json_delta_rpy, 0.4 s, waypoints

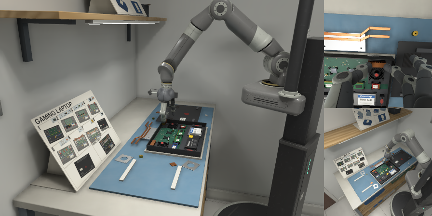R 534 287 73, 2 1 -100, 49 -87 0, 31, tips 0 -28 176, 30 94 176, 0 26 178, -30 96 176. Base. Camera -390 1315 593, 64 -70 -32, -73 -68 2

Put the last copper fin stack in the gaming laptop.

{"arm": {"position": {"x": 0.8, "y": -0.8, "z": -1.9}, "rotation": {"roll": -0.2, "pitch": 0.4, "yaw": 0.0}, "grip": 0.11, "thumb": {"thumb_x": 0.0, "thumb_y": 19.0, "thumb_z": -7.0}, "index": {"index_x": 0.0, "index_y": 0.1, "index_z": -0.1}, "middle": {"middle_x": 0.0, "middle_y": -29.8, "middle_z": -12.0}, "ring": {"ring_x": 0.0, "ring_y": -0.4, "ring_z": 0.2}}}
